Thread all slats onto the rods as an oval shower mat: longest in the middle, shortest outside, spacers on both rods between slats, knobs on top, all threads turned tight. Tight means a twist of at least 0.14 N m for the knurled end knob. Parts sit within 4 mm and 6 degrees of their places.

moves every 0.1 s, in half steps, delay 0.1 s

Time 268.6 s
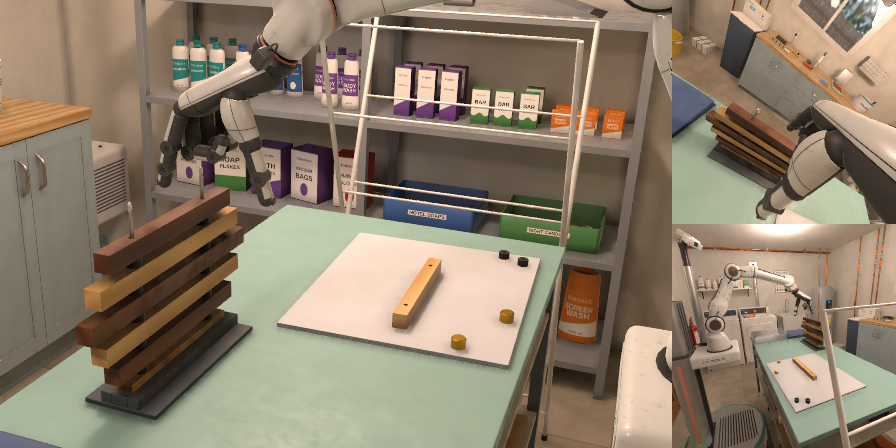C520 R457590531499600501408498538099t521484675i521649676m509561606r486558594l470555585e588509493

R525508519500510503500t500514501i500483502
R544518537500518503500t500515501i500484501
R563528553499526506500t500512500i500488500
R573534563499530506500t500513500i500488500
R577534565499532506500t500513500i500487500
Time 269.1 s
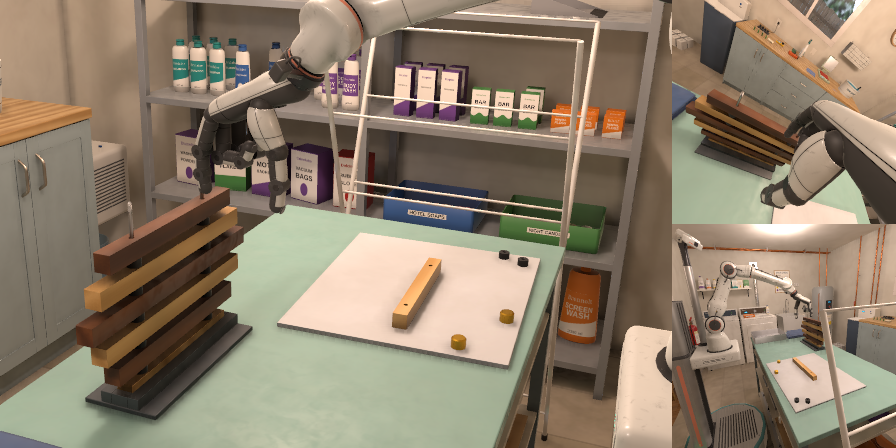C520 R468595540495600501415496553069t521503677i522627678m509562605r486558594l470555585e594507492

R575536566499532506500t500512500i500488498
R578538566499532506500t500510499i500488490
R578536566499532506500t500509494i501488482
R578536566501534504500t500510488i502489482
R577536567501534504500t500508487i502490490
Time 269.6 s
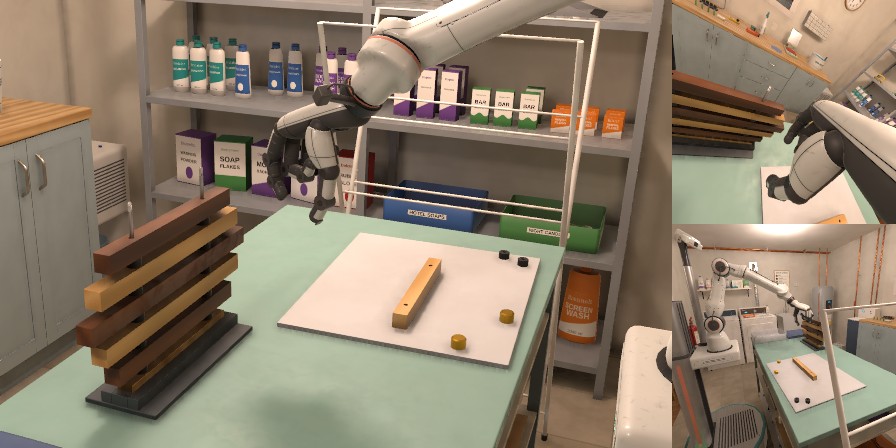C520 R488605558489599501435492576038t522523673i523604663m509562605r486558594l470555585e604504492

R577536567501534504500t500503492i501491497
R578536566501534504500t501506489i500496499
R577538565499534506500t502511492i500497500
R575536566499532506500t500501500i500498499
R575536566501532504500t499496503i500499500
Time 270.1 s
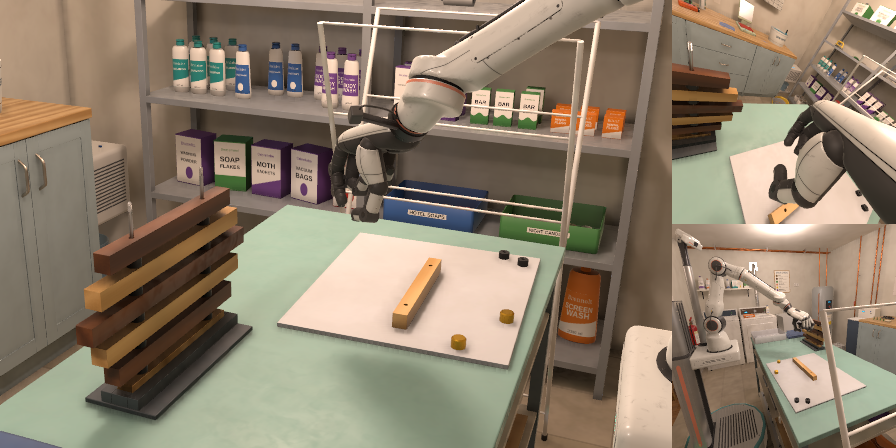C520 R509616576483598503463490592020t523536656i524594657m509561605r486558594l470555585e608503493

R578538566501534504500t501500498i500499500
R575536566501534504500
R575536566501534504500
R575536566501534504500t501505499
R576536563501534504500t500504499i500498499r500500499
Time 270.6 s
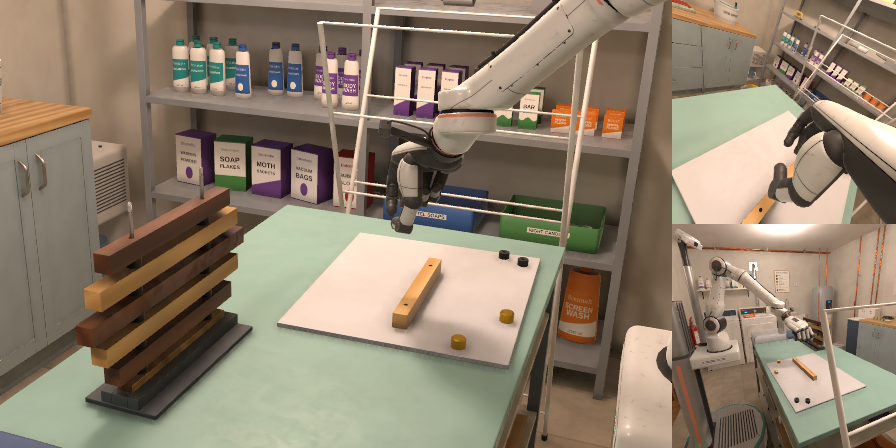C520 R529626594479597508493490599020t524536655i524593657m509561605r486558594l470555585e608504499

R578536566501534504500t500501500i500499500r500499500
R575536566501534504500t499500500i500499500
R575536566502534506500t500503500i501496499m500500498r500500498l500501498
R575536566502534506500t500501500i500500499m500500499r500500499l501500499
R575536566501534504500t501501500i500501500m500500501r500500501l501500500
